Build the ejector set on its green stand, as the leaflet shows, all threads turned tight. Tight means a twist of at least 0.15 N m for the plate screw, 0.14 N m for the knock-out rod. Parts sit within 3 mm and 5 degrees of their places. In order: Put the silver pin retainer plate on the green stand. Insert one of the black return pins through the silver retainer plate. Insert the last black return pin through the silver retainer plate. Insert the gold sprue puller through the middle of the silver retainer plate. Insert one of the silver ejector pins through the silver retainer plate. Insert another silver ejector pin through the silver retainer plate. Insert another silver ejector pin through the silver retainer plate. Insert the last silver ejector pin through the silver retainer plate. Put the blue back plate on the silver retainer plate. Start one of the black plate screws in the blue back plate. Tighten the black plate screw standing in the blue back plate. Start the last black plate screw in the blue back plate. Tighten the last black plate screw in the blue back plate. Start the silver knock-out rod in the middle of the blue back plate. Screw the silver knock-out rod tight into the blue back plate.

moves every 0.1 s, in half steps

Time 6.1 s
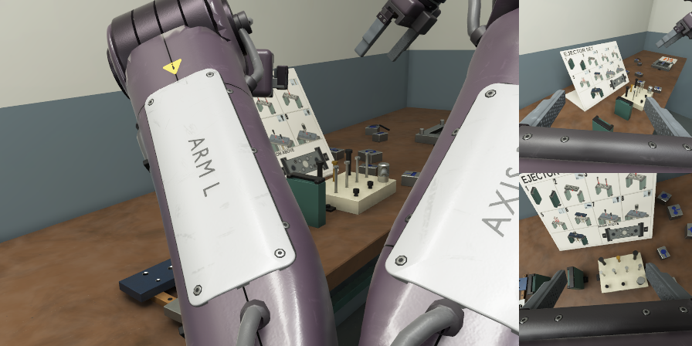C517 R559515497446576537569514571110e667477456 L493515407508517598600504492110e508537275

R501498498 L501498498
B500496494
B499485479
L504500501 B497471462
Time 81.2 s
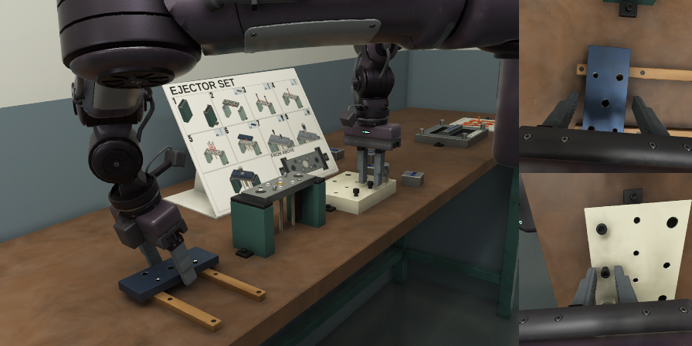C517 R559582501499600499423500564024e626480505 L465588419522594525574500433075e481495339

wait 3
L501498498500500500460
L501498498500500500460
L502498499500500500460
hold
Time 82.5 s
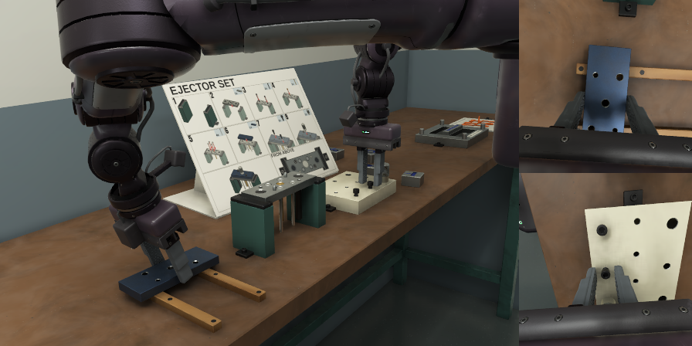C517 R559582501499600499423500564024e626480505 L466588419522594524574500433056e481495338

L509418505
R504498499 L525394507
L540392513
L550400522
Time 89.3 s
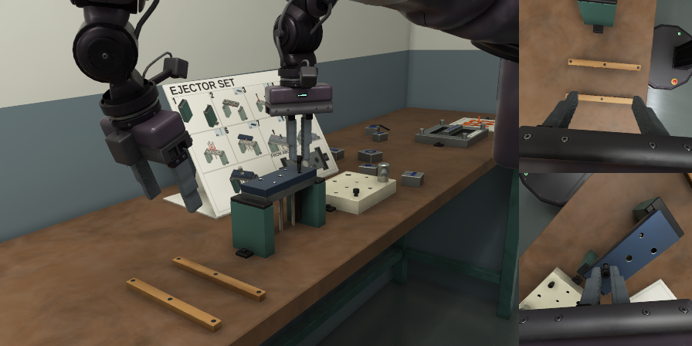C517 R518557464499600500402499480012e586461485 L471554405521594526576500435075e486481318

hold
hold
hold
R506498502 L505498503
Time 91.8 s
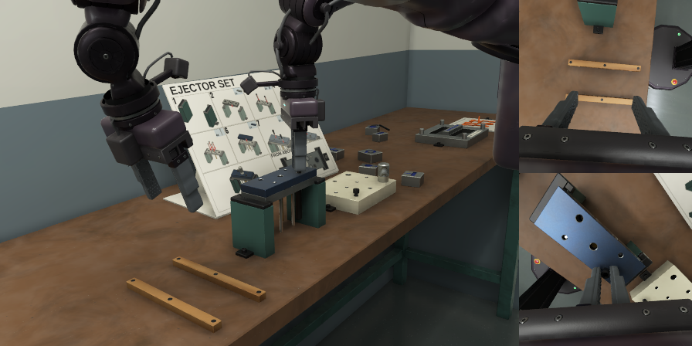C517 R518561464499600500499500600012e585469488 L472554405522594526576500435075e486481319

R504506499500606500500e496504499
R504506499500606500500e493504496
R504506499498608499500e493502496
R504506499498608499500
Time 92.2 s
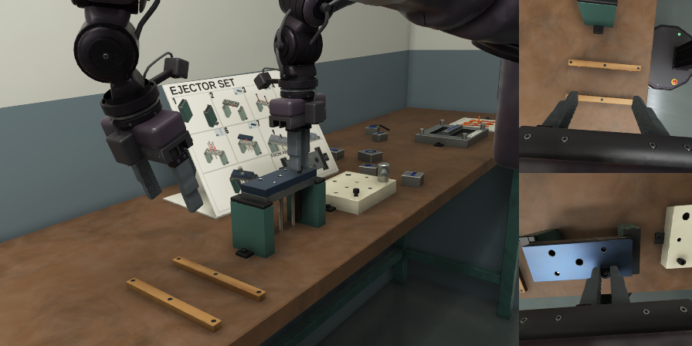C517 R518562464499600500571501570012e585469488 L472554405522594526576500435075e486481319

R504506499498608499500e495504497
R504506499498608499500
R504506499501608498500e493502496
R504506499499608498500e493502496
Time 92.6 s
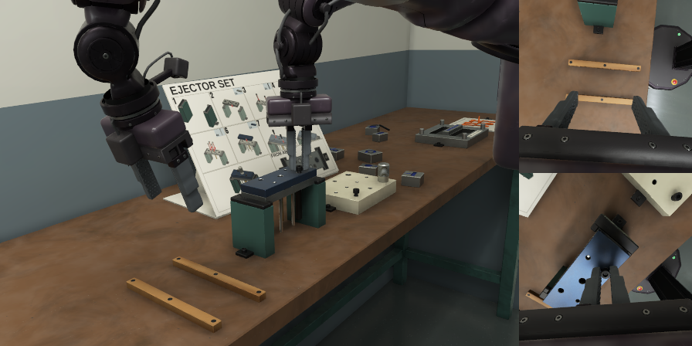C517 R518562464499600500600501507012e585469488 L472554405522594526576500435075e486481319

R504506499498606499500e495500497
R504506499500606500500
R504506501500608500500e493504496
R504506501498608499500e495504497
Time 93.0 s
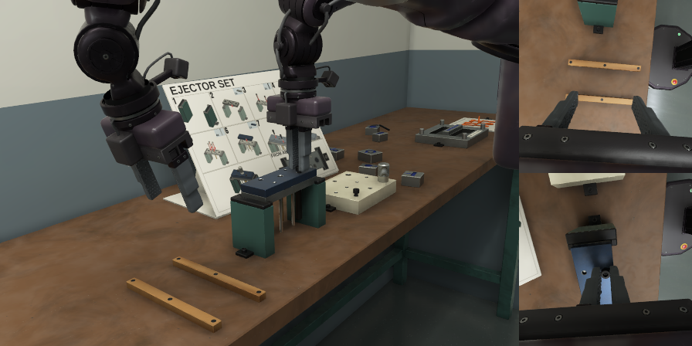C517 R518562464499600500567501426012e585469488 L472554405522594526576500435075e486481319

R504506501498608499500e495502497
R504506501498608499500e496508501
R504506501500608500500e494504498
R504506501500608500500e494508498
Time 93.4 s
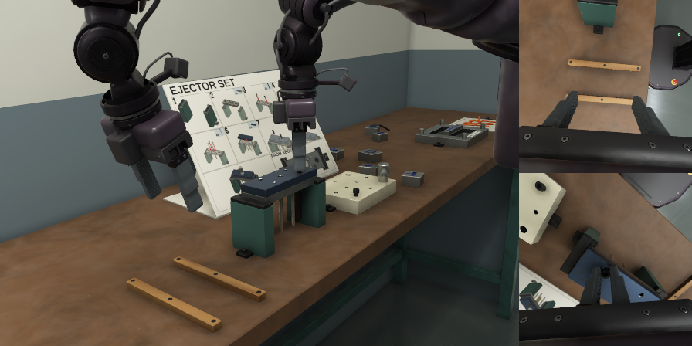C517 R518562464499600500493500400012e585469488 L472554405522594526576500435075e486481319

R504506501500608500500
R504506501498608499500e496526507
R504506501498580499500
R504506501500536500500
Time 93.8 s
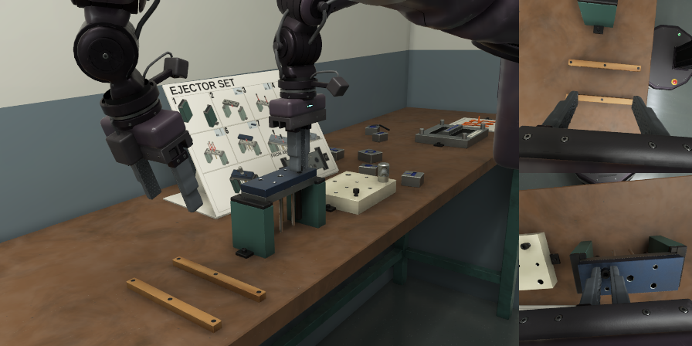C517 R518562464499600500436499423012e585472489 L471554405522594526576500435075e486481319

hold
R504506501500502500500
hold
R504506501500500500510
R504506501500500500507
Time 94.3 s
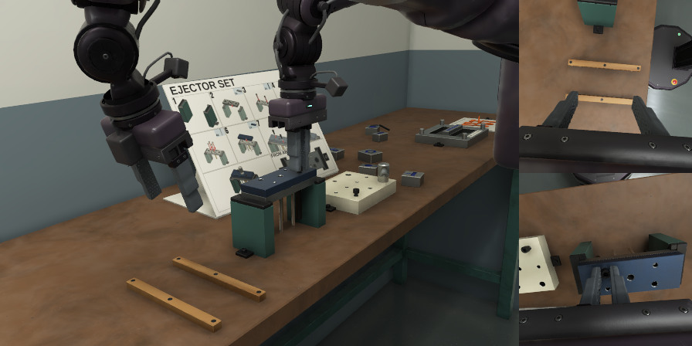C517 R518562464499600500433499426012e585472489 L472554405522594526576500435075e486481319

hold
hold
hold
R505496497500470500500
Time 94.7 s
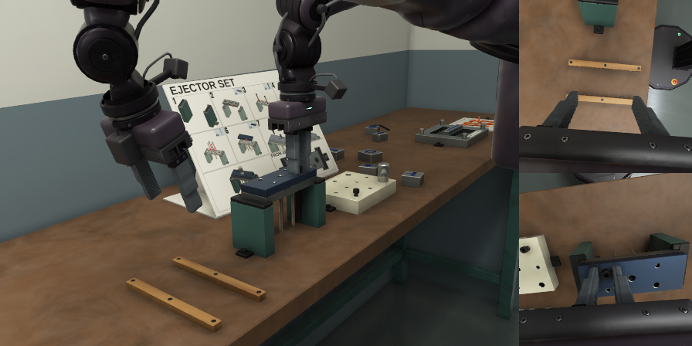C517 R518563464500600500433500426019e585473489 L471554405522594526576500435075e486481319

R505496497500426500500
R504498499499398502500e495478488
R502498501499390502500
R502498501502390501500
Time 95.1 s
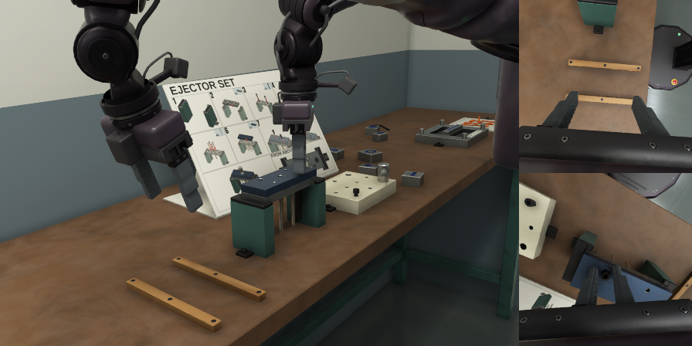C517 R518563464500600499484499401019e585468488 L471554405522594526576500435075e486481319

R504500501502390501500e495472482
R504498501500390500500
R502498499500390500500
R502498501499390502500e495476482
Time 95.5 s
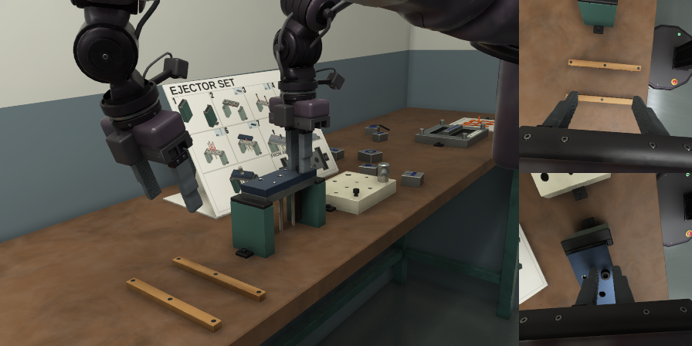C517 R518562464500600500570500429019e585463484 L471554405522594526576500435075e486481319

R504500501499390502500
R504498501500390500500
R504498501502390501500
R502498499499390502500e493488486
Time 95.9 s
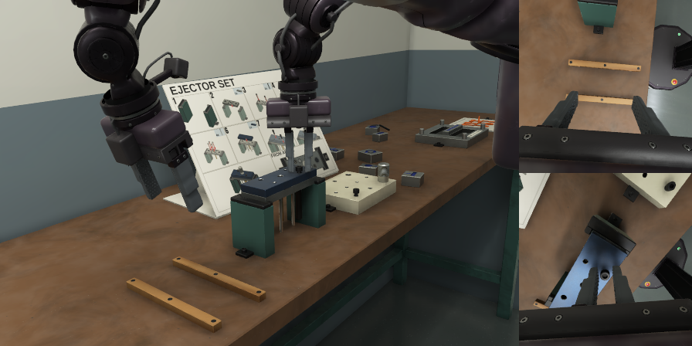C517 R518562464500600500600500504019e584457480 L471554405522594526576500435075e486481319

R502498499499390502500e497500497
R504498501500388500500e495500497
R504500501500390500500e495502497
R502498501499390502500e496506501
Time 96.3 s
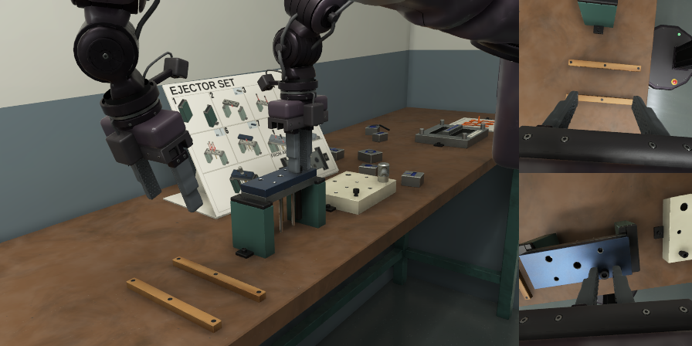C517 R518562464500600500564500577019e584456479 L471554405522594526576500435075e486481319

R502498499501390502500e497502497
R502498499501390502500e495502497
R504498501500390500500e496506501 L504498499
R504498501500388500500e495502497
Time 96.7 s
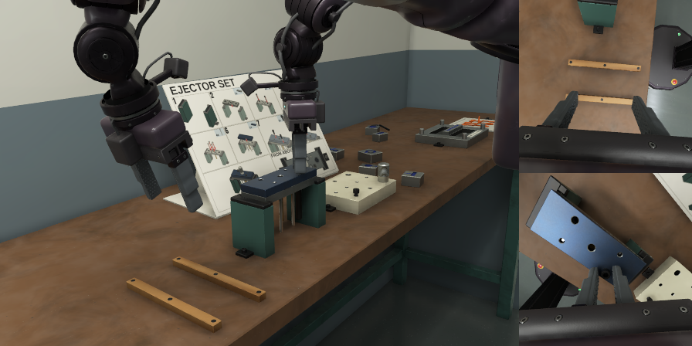C517 R518562464499600500496500600019e584456480 L471554405522594526576500435075e486481319

R502500501500388500500e495502497
R502500499500390500500e496506501
R504498499500390500500e497500497
R504498501499390502500e497500497
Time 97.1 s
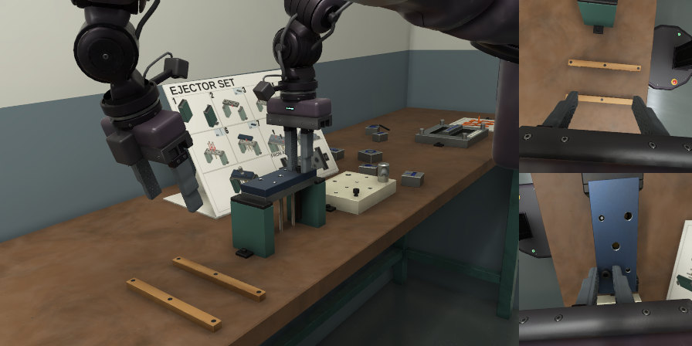C517 R518562464500600500417500555019e584456479 L471554405522594526576500435075e486481319

R504498501500390500500e496506501
R504500499500390500500
R502500501499390502500
R502498501502418501500
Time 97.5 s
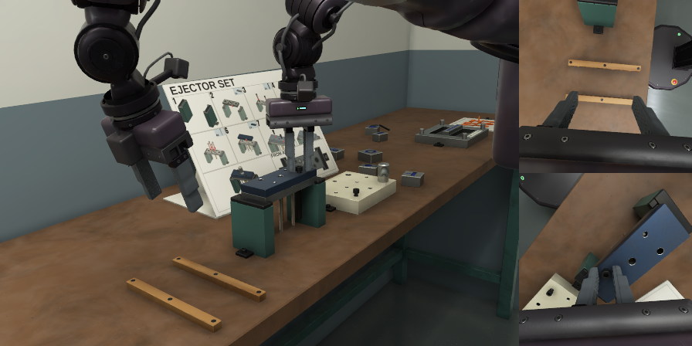C517 R518562464499600499403499475019e584454478 L472554405522594526576500435075e486481319

R504498499502464501500
R504498499500492500500
hold
R502498501500502500481
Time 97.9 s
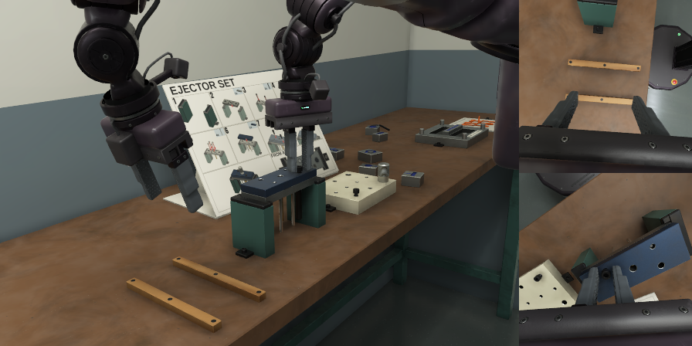C517 R518562464500600500409500459019e584452476 L472554405522594526576500435075e486481319

hold
R504500499
hold
hold
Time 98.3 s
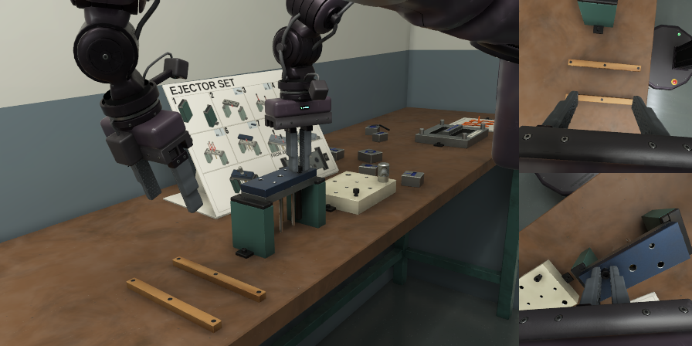C517 R518562464500600500408500460012e584452476 L471554405522594526576500435075e486481319

R504500501500528500500
R504500501500574500500
R504500501498602499500
R504500501498610499500
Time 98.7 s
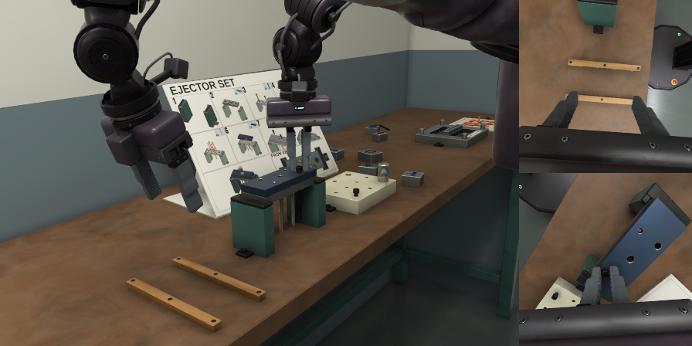C517 R518562464500600500400500495012e584456480 L472554405522594526576500435075e486481319

R504500501500610500500
R504500501500610500500
R504500501500610500500
R504500501500610500500
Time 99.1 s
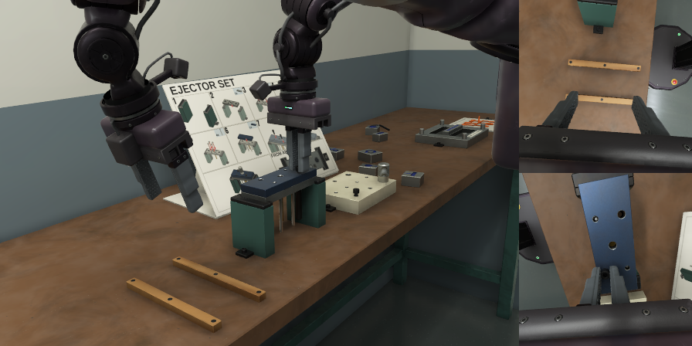C517 R518562464500600500437500578012e585463485 L472554405522594526576500435075e486481319

R504500501500610500500
R504500501500610500500
R504500499500612500500
R504500501500612500500e497514503
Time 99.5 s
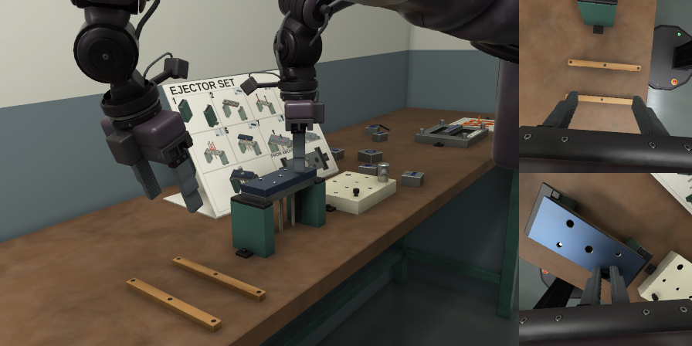C517 R518562464499600500505500600012e585469488 L472554405522594526576500435075e486481319

R504500501498610499500e495502497
R504500501500610500500e495500497
R504500501500610500500e495502497
R504500501500610500500e495496495
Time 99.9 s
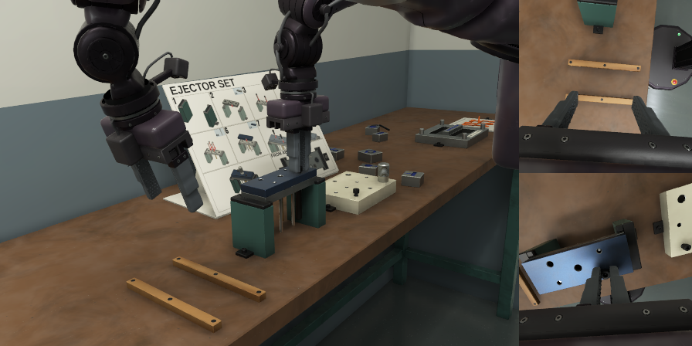C517 R518562464499600500584501554012e585469488 L472554405522594526576500435075e486481319

R504500501500610500500e495502497
R504500501500610500500e495502497
R504500501498610499500e494506498
R504500501498612499500e495500497
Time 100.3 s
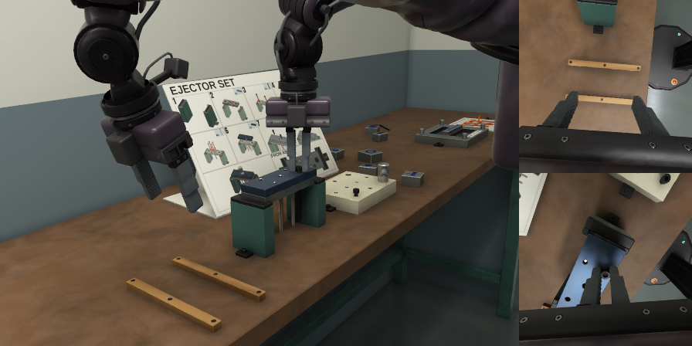C517 R518562464499600500597501474012e585469488 L472554405522594526576500435075e486481319

R504500501500612500500
R504500501501610498500e495502497
R504500501498610499500e495500497
R504500501500610500500e493498494
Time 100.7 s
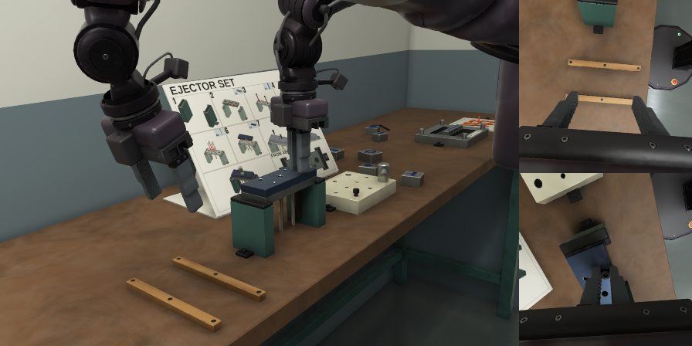C517 R518562464499600500545500411012e585470488 L472554405522594526576500435075e486481319

R504500501500610500500e494508498
R504500501500610500500e495502497
R504500501498610499500e493504496
R504500501498610499500
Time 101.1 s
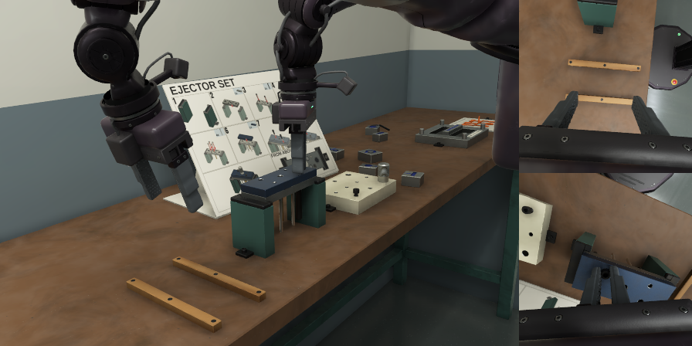C517 R518562464499600500464500407012e585470488 L472554405522594526576500435075e486481319

R504500501500582500500
R504500501500536500500
hold
R504500501500500500500
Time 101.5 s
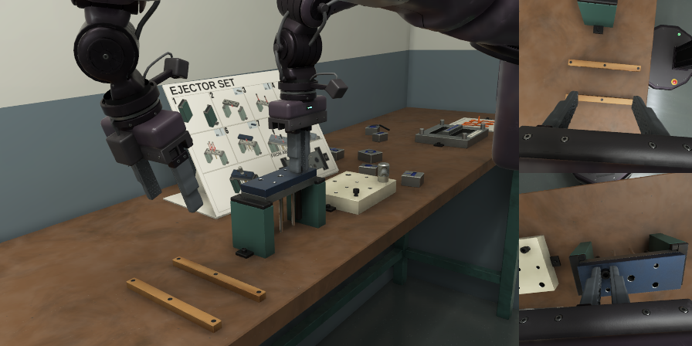C517 R518562464499600500433499426012e585473489 L472554405522594526576500435075e486481319

R504500501500500500510
R504500501500500500507
hold
hold
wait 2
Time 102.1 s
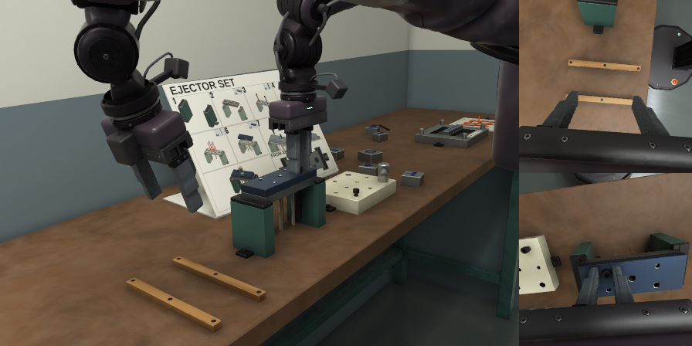C517 R518563464500600500433500426019e585473489 L472554405522594526576500435075e486481319

hold
R502498499500470500500e494490492
R502498499500426500500
R502498499499398502500
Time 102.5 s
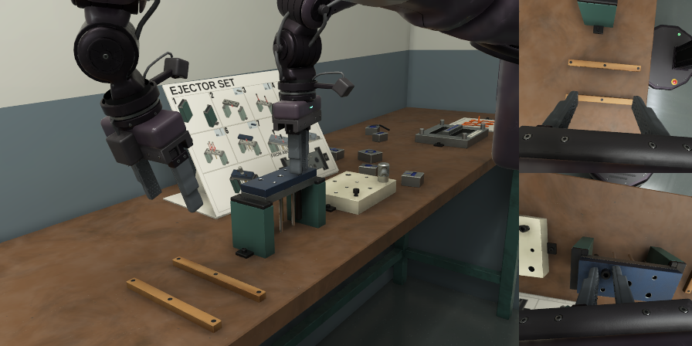C517 R518563464500600500463500407019e585471488 L472554405522594526576500435075e486481319

R504500499500390500500e495474486
R504498501502390501500
R502498501500390500500
R502498501500390500500e495474482
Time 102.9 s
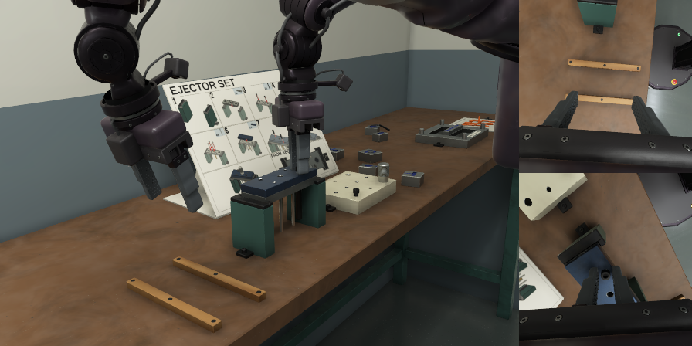C517 R518563464500600500544500410019e585465486 L472554405522594526576500435075e486481319

R502498501499390502500
R504498499499388502500e496472478
R504498499500390500500
R504498501502390501500
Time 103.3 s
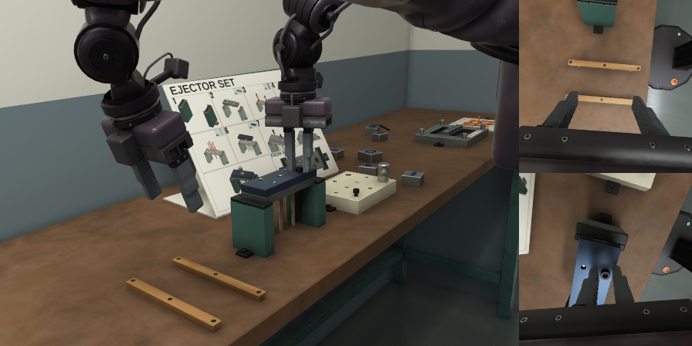C517 R518563464500600500596500473019e584458481 L472554405522594526576500435075e486481319

R502500501499390502500e495490488
R502500501499390502500e495500497
R502498501500390500500e495500497
R504498499500390500500e495502497
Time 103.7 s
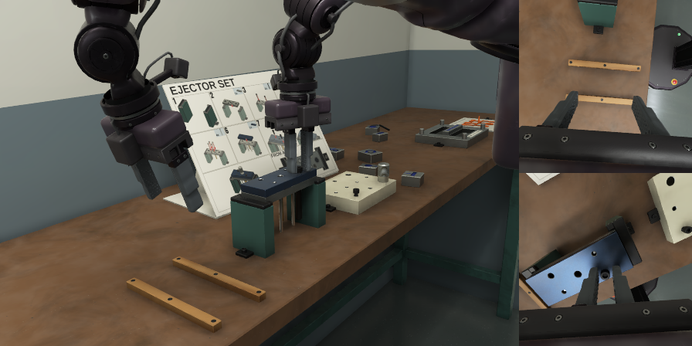C517 R518563464500600500590500545019e584456480 L472554405522594526576500435075e486481319

R502498499499390502500e496504499
R502498501499390502500e497500497
R504498501501390502500e496502499
R504500501502388501500e496506501
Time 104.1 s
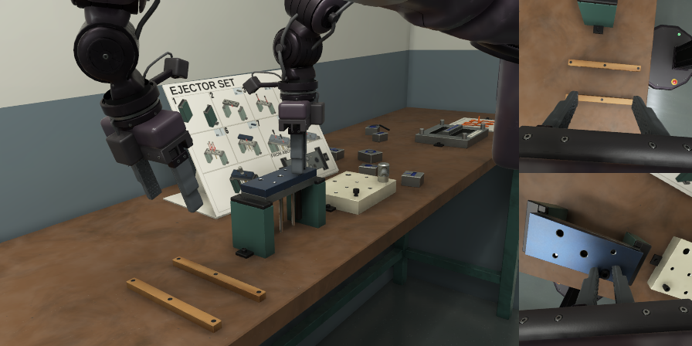C517 R518563464499600500517500599019e584456480 L472554405522594526576500435075e486481319

R504500501500390500500e495504497
R502498499500390500500e495502497
R502498499500390500500e496504499
R502498501500390500500e496504501
